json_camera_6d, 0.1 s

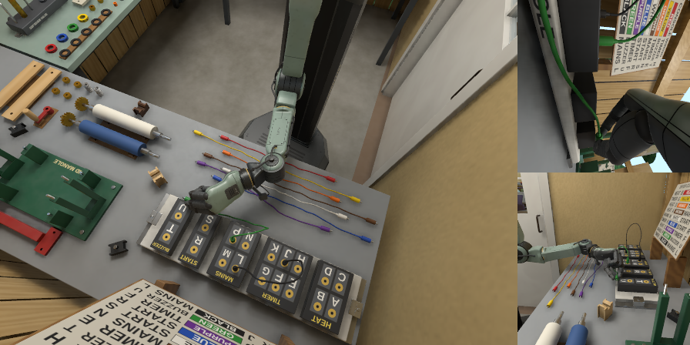R -200 83 806, -90 5 44, -34 55 -76, 2, tips 20 40 149, 21 69 150, 8 53 81, -14 50 72. Base. Camera 852, 2 -41 -91
{"arm": {"position": [-0.200, 0.083, 0.806], "rotation": [0.283, 0.835, 0.472, -0.343, 0.547, -0.763], "gripper": 0.002, "thumb": [0.020, 0.040, 0.149], "index": [0.021, 0.069, 0.150], "middle": [0.008, 0.053, 0.081], "ring": [-0.014, 0.050, 0.072]}, "base": [0.000, 0.000, 0.000]}

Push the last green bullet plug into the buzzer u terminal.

{"arm": {"position": [-0.200, 0.084, 0.806], "rotation": [0.287, 0.833, 0.473, -0.336, 0.550, -0.765], "gripper": 0.000, "thumb": [0.020, 0.045, 0.148], "index": [0.022, 0.065, 0.149], "middle": [0.008, 0.053, 0.081], "ring": [-0.014, 0.050, 0.072]}, "base": [0.000, 0.000, 0.000]}
